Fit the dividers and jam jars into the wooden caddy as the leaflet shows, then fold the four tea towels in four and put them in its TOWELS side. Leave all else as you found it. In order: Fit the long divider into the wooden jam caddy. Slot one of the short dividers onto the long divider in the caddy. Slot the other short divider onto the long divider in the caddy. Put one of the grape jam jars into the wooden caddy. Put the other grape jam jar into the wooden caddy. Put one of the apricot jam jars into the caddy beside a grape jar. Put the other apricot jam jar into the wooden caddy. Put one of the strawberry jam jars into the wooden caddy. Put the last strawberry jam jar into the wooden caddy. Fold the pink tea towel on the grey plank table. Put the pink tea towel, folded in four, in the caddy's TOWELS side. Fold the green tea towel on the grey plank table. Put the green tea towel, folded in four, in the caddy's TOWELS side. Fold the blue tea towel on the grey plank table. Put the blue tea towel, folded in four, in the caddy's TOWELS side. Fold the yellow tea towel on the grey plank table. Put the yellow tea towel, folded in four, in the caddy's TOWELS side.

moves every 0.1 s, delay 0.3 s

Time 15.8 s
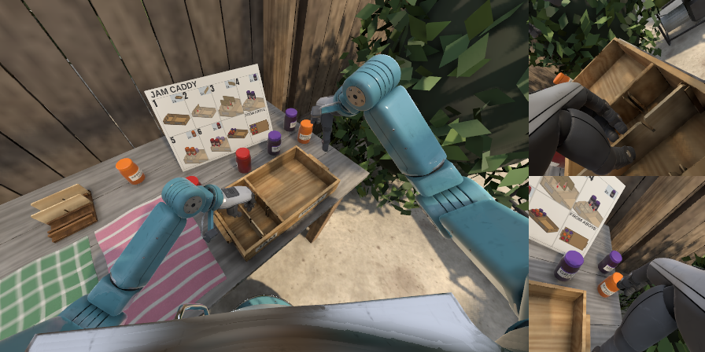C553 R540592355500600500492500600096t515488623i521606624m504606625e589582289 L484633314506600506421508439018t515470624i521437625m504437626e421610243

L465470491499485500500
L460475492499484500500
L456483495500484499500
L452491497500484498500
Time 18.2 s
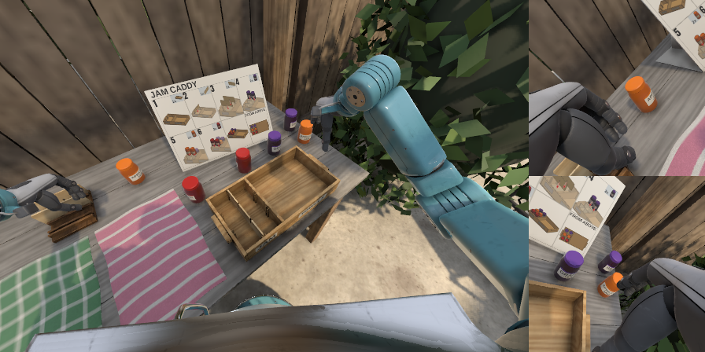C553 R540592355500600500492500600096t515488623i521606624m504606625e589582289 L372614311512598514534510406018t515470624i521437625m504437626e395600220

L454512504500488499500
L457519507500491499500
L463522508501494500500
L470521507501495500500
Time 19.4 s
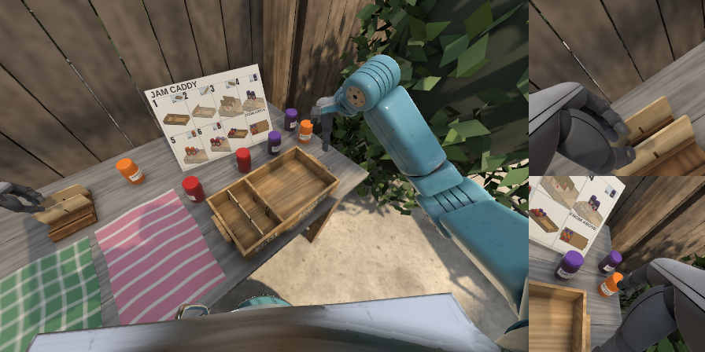C553 R540592355500600500492500600096t515488623i521606624m504606625e589582289 L334626316512598518561508421018t515470624i521437625m504437626e388593233

L500507500
L501512500
L501515500
L501516499
L500515499
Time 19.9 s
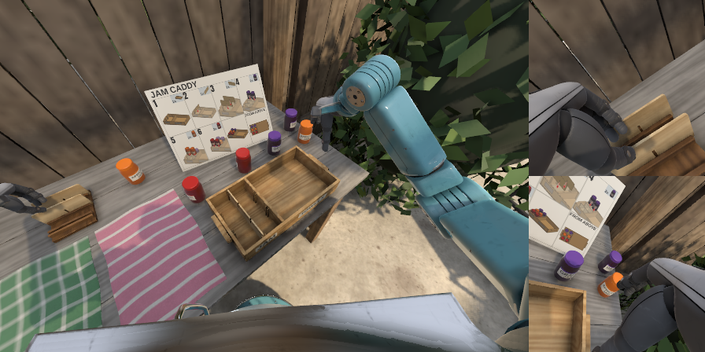C553 R540592355500600500492500600096t515488623i521606624m504606625e589582289 L334628316511598518561508421018t515470624i521437625m504437626e388593233

L500512500
L500508500
L501504500
hold
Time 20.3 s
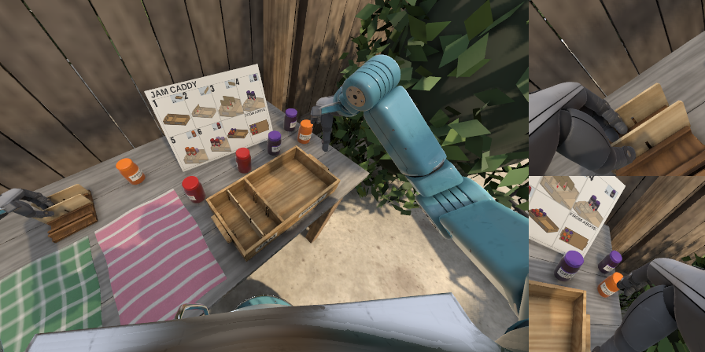C553 R540592355500600500492500600096t515488623i521606624m504606625e589582289 L334634315511598518561508421018t515470624i521437625m504437626e389595233

L500500500
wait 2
Lt500496501i500503501m500506500
hold
Lt500496500i500504500m500506499
Lt500494500i500507500m500506500
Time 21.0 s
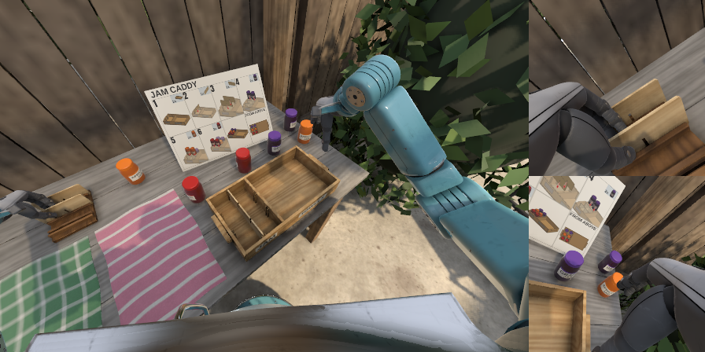C553 R540592355500600500492500600096t515488623i521606624m504606625e589582289 L334636315511598518561508421018t515470624i521437625m504437626e390595233

Lt500494500m500506500
Li500506500
Lt500496500i500507500m500502500
Lt501488495i499508496m501505497
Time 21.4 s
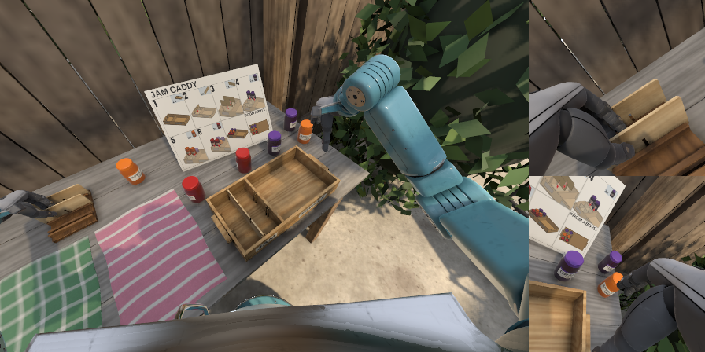C553 R540592355500600500492500600096t515488623i521606624m504606625e589582289 L334636315511598518561508421008t515465625i521441626m504443625e390595233

Lt502476489i499515493m501508495
Lt504467482i498520489m501512493
Lt504468484
hold
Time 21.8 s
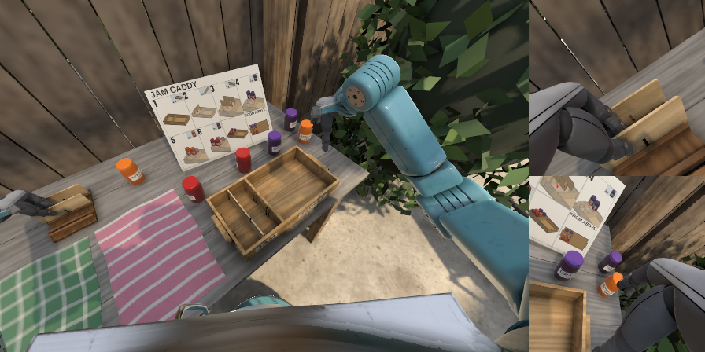C553 R540592355500600500492500600096t515488623i521606624m504606625e589582289 L334635316511598518561508421000t515462625i521447626m504446626e390595233

hold
hold
L500493500
L501484500
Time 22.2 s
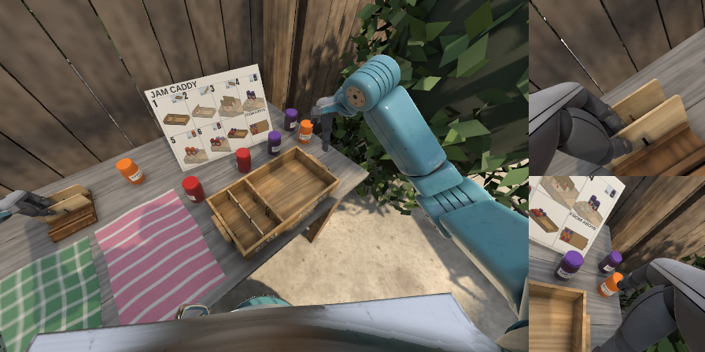C553 R540592355500600500492500600096t515488623i521606624m504606625e589582289 L334636315511598518561508421000t516460624i522447625m504447625e390595233

L503475499
L508469498
L517464495
L526463493
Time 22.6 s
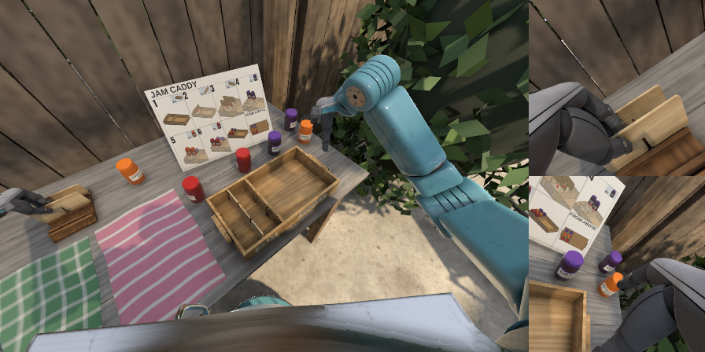C553 R540592355500600500492500600096t515488623i521606624m504606625e589582289 L335631315511598519561508421000t516460624i522447625m504447625e389595233

L534468494e507508490
L538474495e510510493
L544485498
L548493501
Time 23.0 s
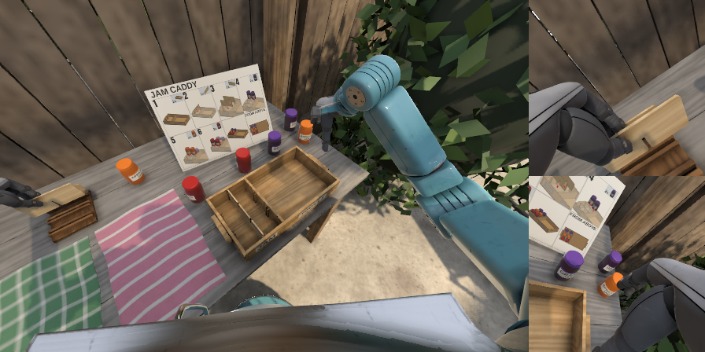C553 R540592355500600500492500600096t515488623i521606624m504606625e589582289 L343617313511598519561508421000t516460624i522447625m504447625e389595229

L551499503
L551499503
L551500503
L551500503
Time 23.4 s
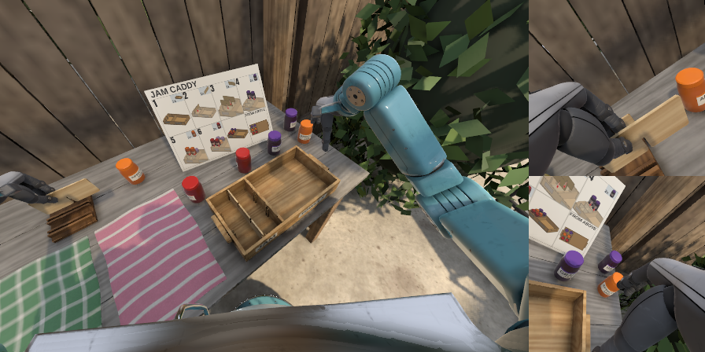C553 R540592355500600500492500600096t515488623i521606624m504606625e589582289 L361611313511598519561508421000t516460624i522447625m504447625e394599226

L551499503
L550499503
L550499504500500500500
L551500504
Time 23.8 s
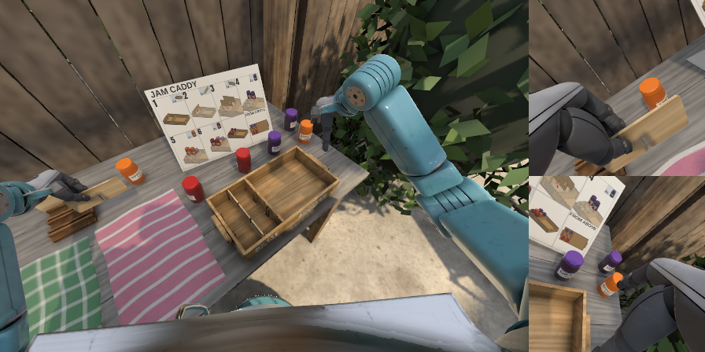C553 R540592355500600500492500600096t515488623i521606624m504606625e589582289 L383611314511598519561508421000t516460624i522447625m504447625e402605225

L551500503
L551499503500499499500
L550499503
L550500503
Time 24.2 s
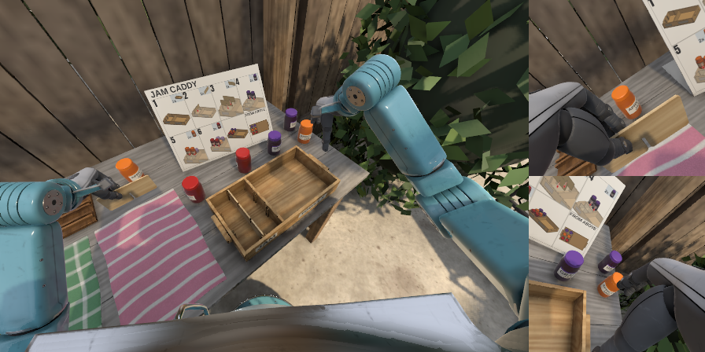C553 R540592355500600500492500600096t515488623i521606624m504606625e589582289 L404611315511598519561509421000t516460624i522447625m504447625e410609228

L551500503
L551499503e514501516
L551499503e504497519
L550500503e506497521
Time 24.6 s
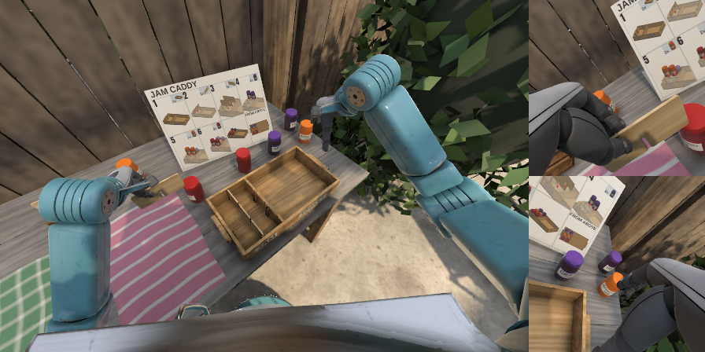C553 R540592355500600500492500600096t515488623i521606624m504606625e589582289 L425610316511598519562508422000t516460624i522447625m504447625e421612232

L551500503e519499520
L551501503e528500517
L549506502
L546512500
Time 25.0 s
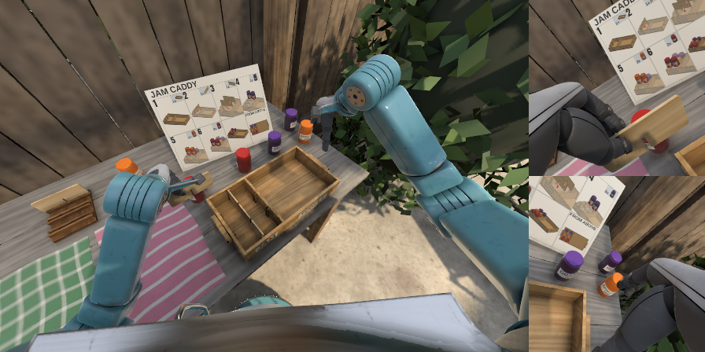C553 R540592355500600500492500600096t515488623i521606624m504606625e589582289 L446610317511598519562508422000t516460624i522447625m504447625e426612240

L539516499
L532517499
L523515499
L516511499
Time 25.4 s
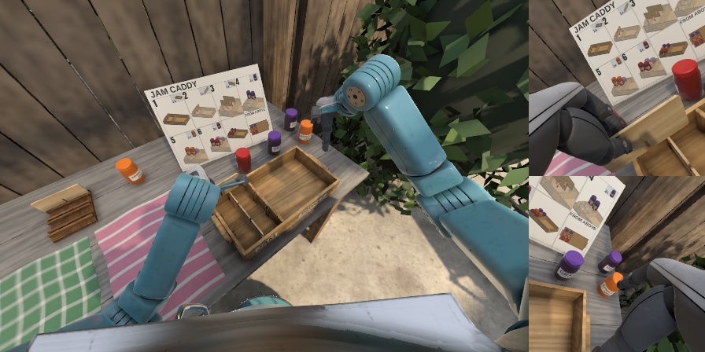C553 R540592355500600500492500600096t515488623i521606624m504606625e589582289 L466613318511598519562508422000t516460624i522447625m504447625e437612244

L508506499
hold
hold
hold
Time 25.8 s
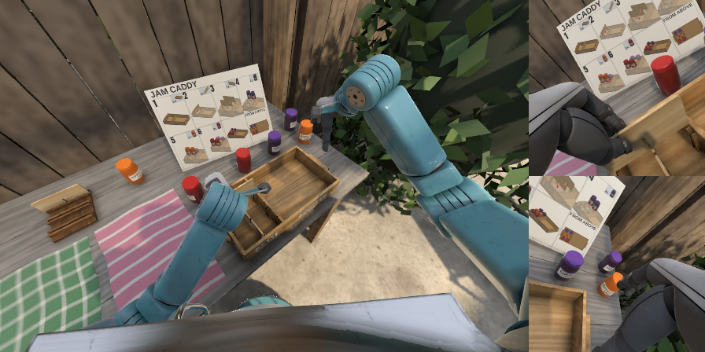C553 R540592355500600500492500600096t515488623i521606624m504606625e589582289 L475619317511598519562508422000t516460624i522447625m504447625e443612242

hold
L499502499501500500500
L499504499502501500500
L499506499
L500506500e495500499
L500506500
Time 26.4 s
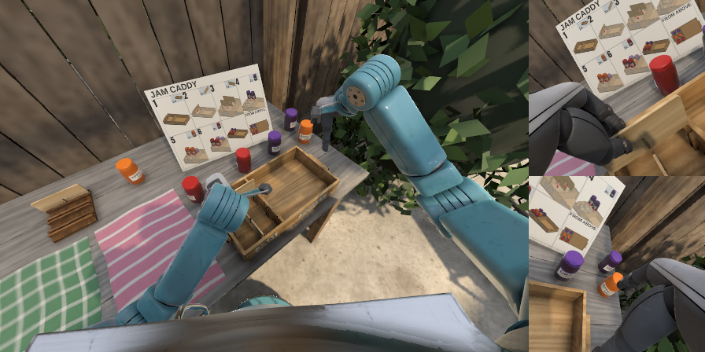C553 R540592355500600500492500600096t515488623i521606624m504606625e589582289 L475619317511597519562508422000t516460624i522447625m504447625e443613241

L500506500
L500507499
L500507500
L500508500t504469484i497520489m501512493
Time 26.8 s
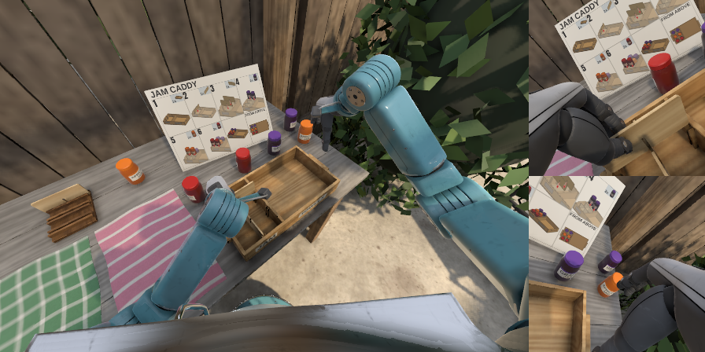C553 R540592355500600500492500600096t515488623i521606624m504606625e589582289 L475622317511597521561510421000t516460624i522447625m504447625e441613240

L500510500
L500511500
L500511500
L500510500i497520490m504513493
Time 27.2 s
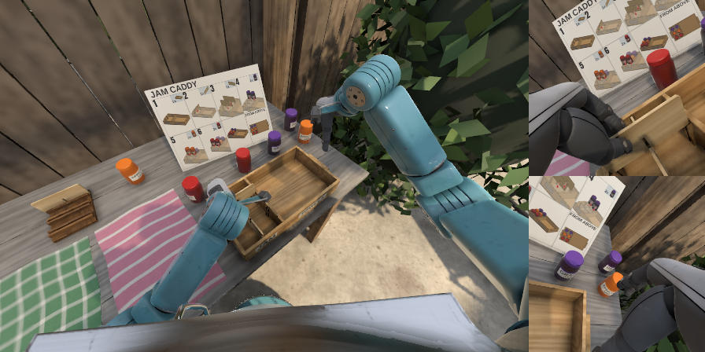C553 R540592355500600500492500600096t515488623i521606624m504606625e589582289 L475625317511597521561509421000t516460624i522447625m503447625e441613238

L500509500
L500508500
L500508500
L500510500
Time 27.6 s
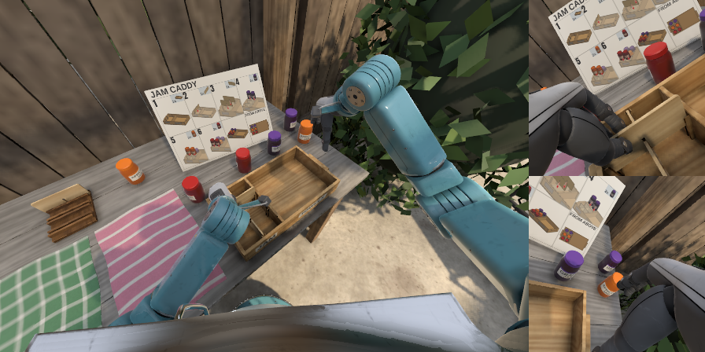C553 R540592355500600500492500600096t515488623i521606624m504606625e589582289 L475629317511597521561509421000t516460624i522448625m501448625e440614237

L500511500
L500510500
L500509500
L500507500
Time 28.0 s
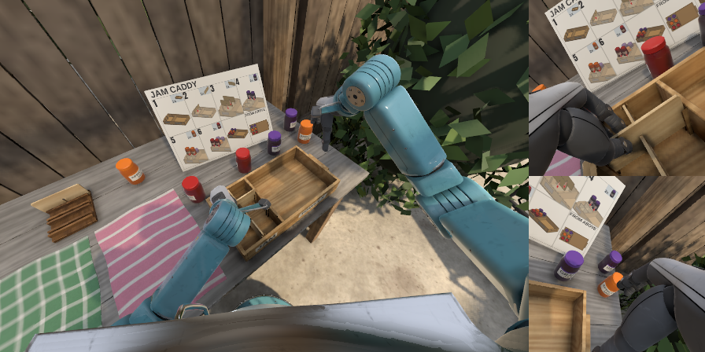C553 R540592355500600500492500600096t515488623i521606624m504606625e589582289 L475633317511597521561509421000t516460624i522448625m501448625e439614235

L500505500
hold
hold
Lt502476489i498516493m504511494
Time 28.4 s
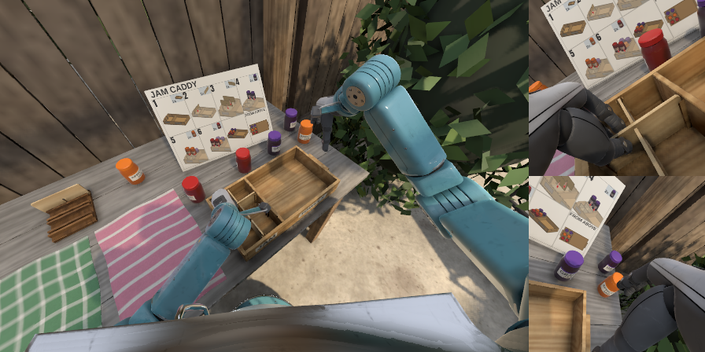C553 R540592355500600500492500600096t515488623i521606624m504606625e589582289 L475637317511597521561510421000t516460624i522448625m501448625e439614234

Lt501491497i499505498m501504498
Lt500501500i499500500m499500500
L500501500t499501500i499499500m497499500
Lt499501500i500498500m499498500
Lt499502499i500498499m499498499
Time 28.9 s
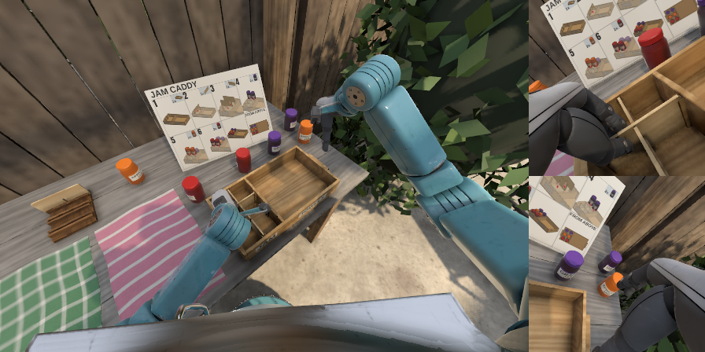C553 R540592355500600500492500600096t515488623i521606624m504606625e589582289 L475637317511597521561510421000t517461624i524447625m504447625e439614234

Lt499505499i500494499m499493499
Lt499509500i499491500m501491500
Lt500506501i499493501
Lm502496501
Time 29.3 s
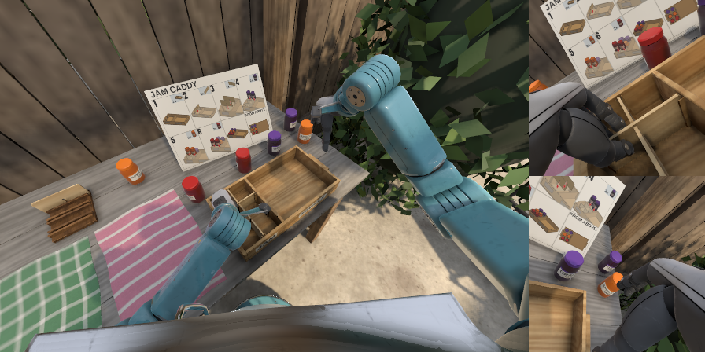C553 R540592355500600500492500600096t515488623i521606624m504606625e589582289 L475637317511597521561509421003t516463624i523445625m501445625e439614234

Lm502499500
Lt500499500m502500500
hold
hold
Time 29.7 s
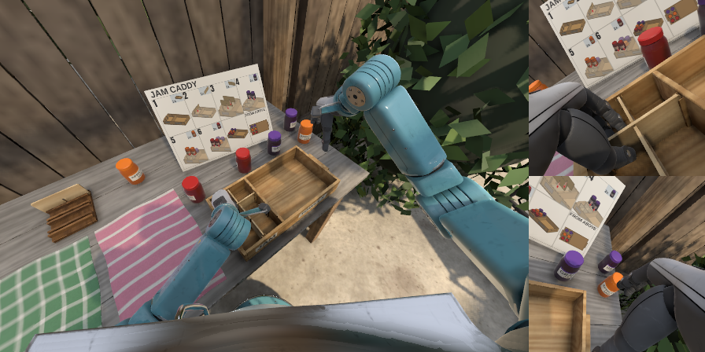C553 R540592355500600500492500600096t515488623i521606624m504606625e589582289 L475637317511597521561509421018t515470625i521437625m502437625e439614234

hold
L500493500e499499505
L500485500
L498477500
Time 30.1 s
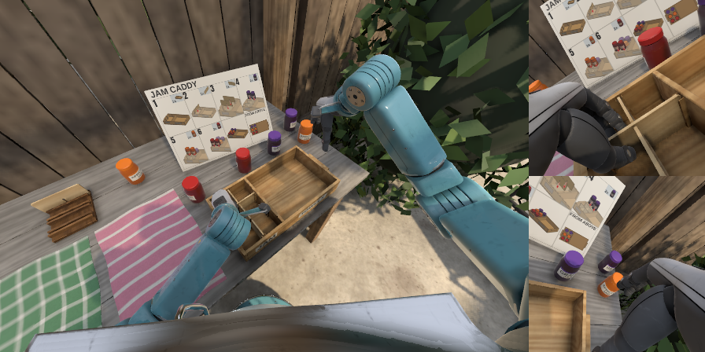C553 R540592355500600500492500600096t515488623i521606624m504606625e589582289 L475637317511597521561510421018t515470625i521437626m504437625e439614234

L494471500
L483469501
L471472502
L461477503e477498506
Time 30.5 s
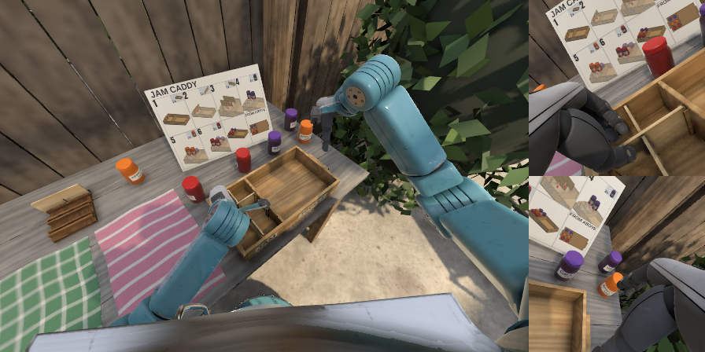C553 R540592355500600500492500600096t515488623i521606624m504606625e589582289 L474630317511597521561510421018t515470625i521437626m504437625e439614236

L457481503e472497504
L454487503500500501500e471496500
L453493502499500502500e470496496
L452497502e469495493
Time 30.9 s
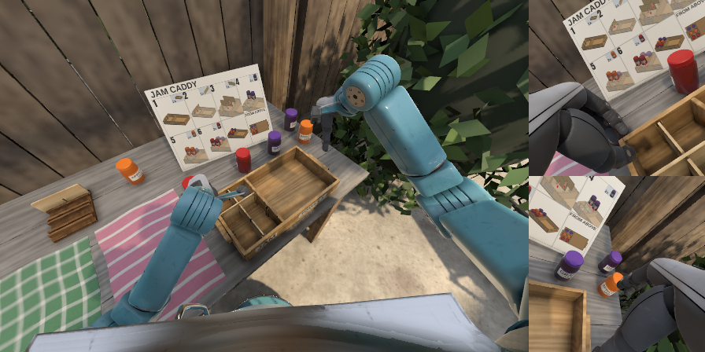C553 R540592355500600500492500600096t515488623i521606624m504606625e589582289 L462619318512597521561509421018t515470625i521437626m504437625e434613239

L451499502499500501500e469493490
L451500502499500501500e470492489
L451501502499500502500e471491489
L451501502e472490489
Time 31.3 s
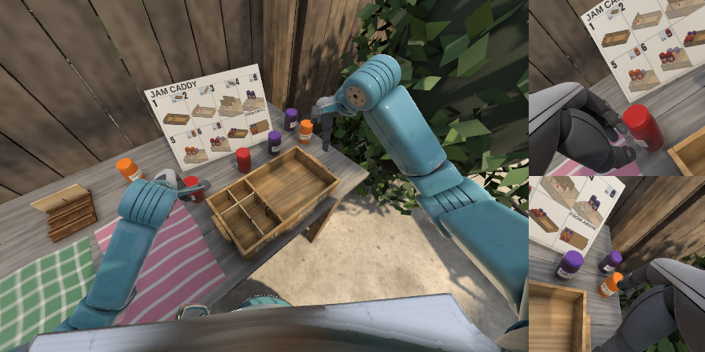C553 R540592355500600500492500600096t515488623i521606624m504606625e589582289 L442616319510598520561510421018t515470625i521437626m504437625e421611237

L451501502499500501500e473489489
L451500502499500501500e475488490
L451500502499499502500e477487491
L451501502499499502500
